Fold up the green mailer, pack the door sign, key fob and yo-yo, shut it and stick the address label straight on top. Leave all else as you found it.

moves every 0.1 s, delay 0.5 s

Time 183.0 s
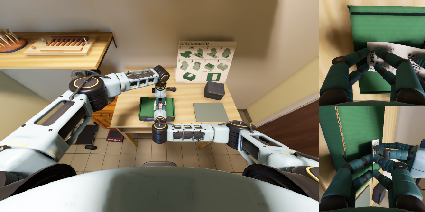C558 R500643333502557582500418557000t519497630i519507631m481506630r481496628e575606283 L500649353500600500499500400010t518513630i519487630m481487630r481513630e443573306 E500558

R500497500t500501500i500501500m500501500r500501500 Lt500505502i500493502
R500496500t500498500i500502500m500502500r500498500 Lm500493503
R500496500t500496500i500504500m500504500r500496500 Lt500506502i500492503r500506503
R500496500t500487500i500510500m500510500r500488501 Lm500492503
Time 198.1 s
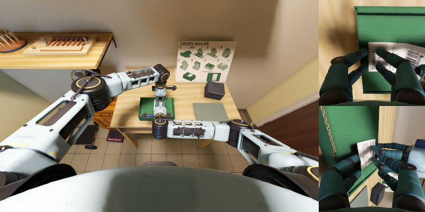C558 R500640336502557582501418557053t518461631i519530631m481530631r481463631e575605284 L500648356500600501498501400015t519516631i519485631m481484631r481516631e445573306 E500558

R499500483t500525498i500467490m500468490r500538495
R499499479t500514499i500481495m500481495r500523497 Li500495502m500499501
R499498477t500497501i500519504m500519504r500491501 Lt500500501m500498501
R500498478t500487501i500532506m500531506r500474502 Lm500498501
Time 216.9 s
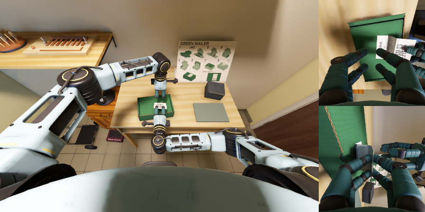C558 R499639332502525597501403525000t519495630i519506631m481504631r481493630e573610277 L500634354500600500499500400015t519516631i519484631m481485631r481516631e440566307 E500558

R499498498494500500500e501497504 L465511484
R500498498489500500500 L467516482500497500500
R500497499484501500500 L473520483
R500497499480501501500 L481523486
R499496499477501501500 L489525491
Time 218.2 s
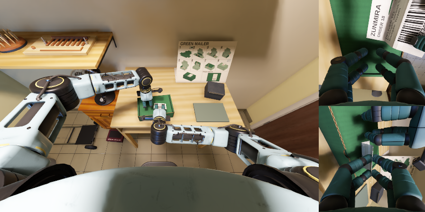C558 R499638332502559581502419559000t519495630i519506631m481504631r481493630e574608280 L480648346500600500515500401015t519516631i519484631m481484631r481516631e420571303 E500558

R500485497 Lm500499501
R500486497 Li500498501
R501488499501500500500t500511495m500480488 Lt500499499
R500491500506499500500 Lm500498501
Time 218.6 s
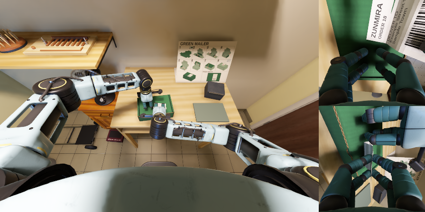C558 R499637331502565576502424565000t519495630i519506631m481504631r481493630e573608281 L480649346500600501515501401015t519516631i519485631m481485631r481516631e420572304 E500558

R500493502511497500500 Li500497501
R500496503518495500500e511496501
R501498505522493500500
R501501505523492500500 Lt500501501i500496502m500497502
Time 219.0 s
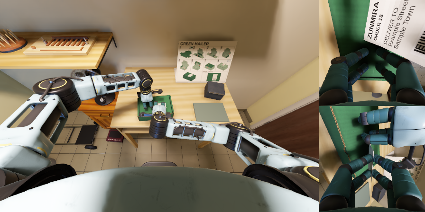C558 R499633331502565576502424565000t519496630i519507631m481504631r481493630e573607281 L480649346500600501515501401014t518516631i519486631m481485631r481516631e420572304 E500558

R501504506520492501500
R500509506517493501500
R500512506515493501500 Li500495502m500496502
R500513506511494501500
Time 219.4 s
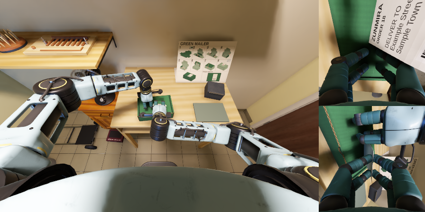C558 R499630332499554584500416554000t519495630i519507631m481504631r481493630e576606282 L480649346500600501515501401013t518515630i519486630m481486630r481516631e421572304 E500558

R500512504508495501500
R500508503
R500504501 Li500494501
hold
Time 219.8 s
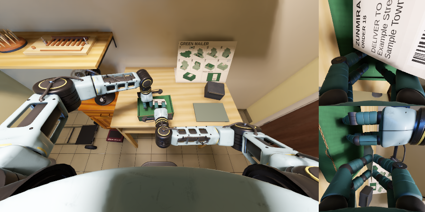C558 R499631334491533594497406533000t519496630i519507631m481504631r481493630e580606280 L480649346500600501515501401014t518516631i519486631m481486631r481516631e420572304 E500558

Lm500495501
Li500495502m500495502
hold
Lm500495502
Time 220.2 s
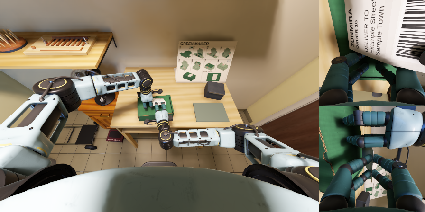C558 R499635336486525596496403524000t519496630i519507631m481504631r481493630e581606280 L480649346500600501515501401014t518516631i519486631m481485631r481516631e420572304 E500558

R500500500
R500500501
hold
Lm500494501
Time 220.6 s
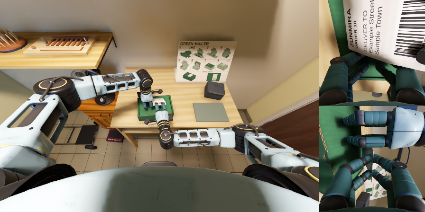C558 R498635336486525596496403524000t519495630i519507631m481504631r481493630e581606280 L480649346500600501515501401016t518516631i519484631m481485631r481516631e420572304 E500558

hold
hold
L497497500499501500500m500495502
R500500501 L495491501499503500500
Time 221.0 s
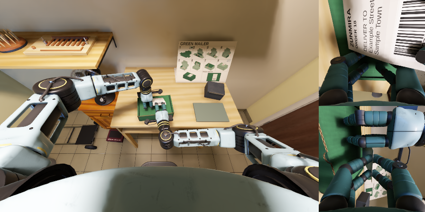C558 R499635336486525596496403524000t519495630i519507631m481504631r481493630e581606280 L480649346500600501515501401016t518516631i519484631m481485631r481516631e420572304 E500558

R499501502501500499500 L494486503
R498502503501501497500 L494483503500503500500i500501499m500501499
R497503504501501495500 L495484505i500503499m500504499
R496505505501501495500 L497485507
R497507505500501496500 L498487511i500503499m500503499e506492504
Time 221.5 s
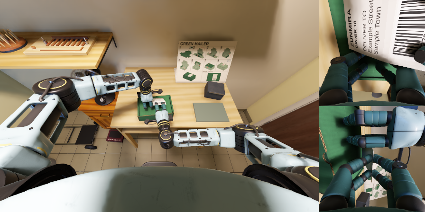C558 R498635336486525596496403524000t519495630i519507631m481504631r481493630e581606279 L480649346500600501514501401017t518516631i519483632m481482632r481516631e420571304 E500558

R498509504 L499489513
R499509502498500498500e496499503 L500492513
R500509500497500499500e498498503 L503494511
R500508499495500499500 L508496509
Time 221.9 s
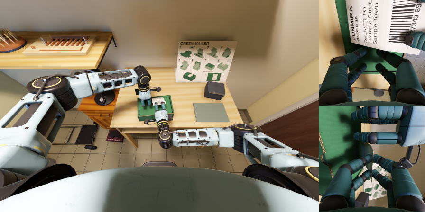C558 R498636337487524596493403524000t519495630i519507631m481504631r481493630e579606280 L478644348500600501511500401018t518516631i519482632m481482632r481516631e418569303 E500558

R501507498493500499500 L515497507
R501506497490500499500t500510495i500481490m500479487 L521498505
R501505496487500499500 L525499504
R501504495483500498500 L529501504
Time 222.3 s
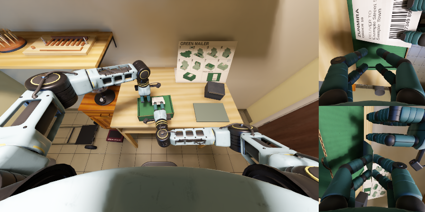C558 R497639339489525596490404524000t519495630i519507631m481504631r481493630e577606280 L478640352500600500511500401016t518516631i519484631m481484631r481516631e421567304 E500558

R501503495481500498500 L532503503
R500502495482500498500 L531506503
R500501495485500498500 L528509502
R500500496490500499500 L518513500
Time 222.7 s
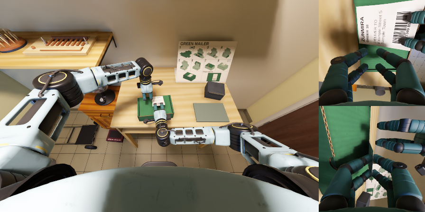C558 R497642338489534594489406533000t519495630i519506631m481504631r481493630e578606280 L483640355500600500511500401016t518516631i519484631m481484631r481516631e427568306 E500558

L509516499
L502517499
L500516499
L499514499
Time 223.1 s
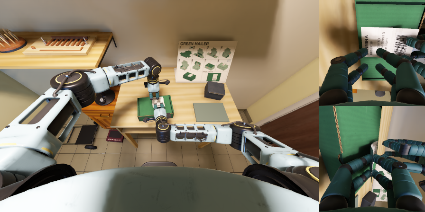C558 R497643337490552585487415551000t519495630i519506631m481504631r481493630e578605281 L493641356500600500511500401016t518516631i519484631m481484631r481516631e438570307 E500558

L500511499
L500507499
L500507499
hold
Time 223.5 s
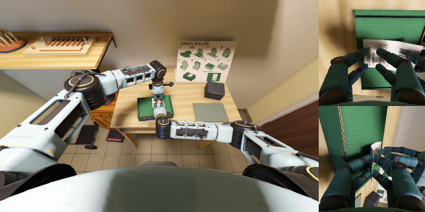C558 R498644336491557581487418556000t519495630i519506631m481504631r481493630e578605282 L496646357500600500511500401016t518516631i519484631m481484631r481516631e441573306 E500558

Lt500499499
Lt500498499i500499501m500499501
hold
Lt500499500m500498502
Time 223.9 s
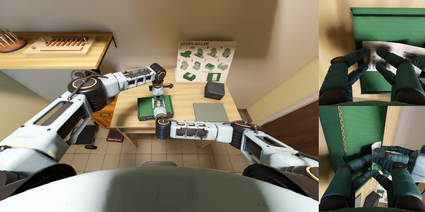C558 R498644337491557581487418556000t519495630i519506631m481504631r481493630e578605282 L496649357500600501511501401016t518516631i519485631m481485631r481516631e442574306 E500558

hold
R500499500t500505498i500490496m500489495r500508497 Li500497501m500497502r500499500
R500497500500501502500t500501500i500501500m500499500r500499500 Li500497502
R500496501t500498500i500502500m500502500r500498500 Lm500496502
R500495501499502503500t500496500i500504500m500504500r500496500 Lt500501500
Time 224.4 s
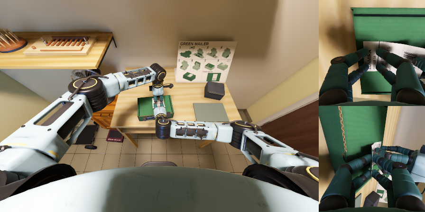C558 R498644337491557581487418556000t519495630i519506631m481504631r481493630e578605282 L496649358500600501511501401013t518515631i519486630m481486630r481516631e442574306 E500558

R500495501499502503500t500489499i500510499m500513499r500489500e500498503 Li500496502
R500495501499503504500t500477500i500522500m500525500r500474500 Lm500495502
R500496501500502503500t500468498i500526500m500528500r500464498
Rt500469497i500520500r500465497 Li500495503m500494503r500499501
Rt500476496m500513500r500473496
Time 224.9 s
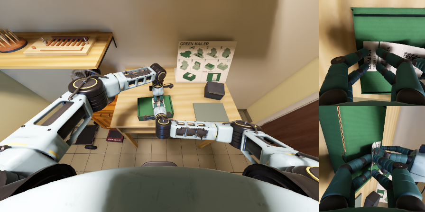C558 R498643337491557581488418556000t519494631i519508631m481505631r481491630e578605282 L496649358500600501511501401013t518515631i519486630m481486630r481516631e442574306 E500558

Ri500510500m500511500r500482496 L500506497i500493503
Rt500496500i500499500m500501500r500494499 Li500493503m500492503
Rt500512502i500488498m500489498r500512502 Lt500501501i500493502r500501500
Rt500517502i500492500m500492500r500520501 Li500493502
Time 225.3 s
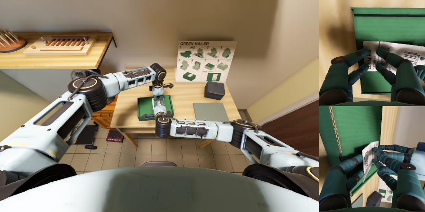C558 R498641338491557581493418557043t519468631i519527631m481526631r481466631e578604283 L496649358500600501511501401012t518515631i519487630m481487630r481515631e443573306 E500558

Rt500515502i500494502m500494502r500519501
Ri500486497m500486497
Rm500486496
Ri500486496m500486496 Lt500499500
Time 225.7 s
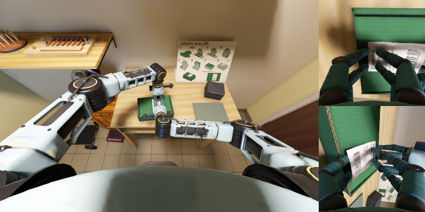C558 R497641338490557582493418557067t519452628i519534631m481533631r481452628e578605283 L496648358500600501511501401014t518515631i519486631m481485631r481515632e443574307 E500558

Ri500487496m500487496 Lm500493502
Ri500489497m500489497 Li500493502
Ri500489497m500489497 Lt500499499i500493501
hold
